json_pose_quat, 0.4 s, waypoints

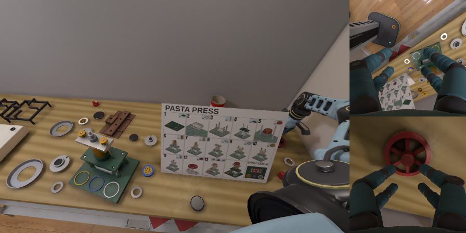R 303 -727 58, 14 -2 -99, 15 99 0, 36, tips 19 -26 131, 19 26 132, -19 26 131, -19 -26 131. L 303 239 424, 0 0 -100, 94 33 0, 49, tips 19 33 131, 19 -33 131, -19 -33 131, -19 33 131. Base. Head -29 46. Camera 123 -40 668, 61 -33 -72, -48 -88 0
{"right": {"position": [0.303, -0.727, 0.058], "rotation": [0.070, 0.074, 0.995, -0.005], "gripper": 0.036, "thumb": [0.019, -0.026, 0.131], "index": [0.019, 0.026, 0.132], "middle": [-0.019, 0.026, 0.131], "ring": [-0.019, -0.026, 0.131]}, "left": {"position": [0.303, 0.239, 0.424], "rotation": [0.000, -0.579, -0.815, 0.000], "gripper": 0.049, "thumb": [0.019, 0.033, 0.131], "index": [0.019, -0.033, 0.131], "middle": [-0.019, -0.033, 0.131], "ring": [-0.019, 0.033, 0.131]}, "base": [0.000, 0.000, 0.000], "head": [-0.499, 0.800]}

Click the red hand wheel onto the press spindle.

{"right": {"position": [0.302, -0.728, 0.026], "rotation": [0.070, 0.073, 0.995, -0.004], "index": [0.019, 0.025, 0.132]}, "left": {"gripper": 0.050}, "head": [-0.497, 0.800]}
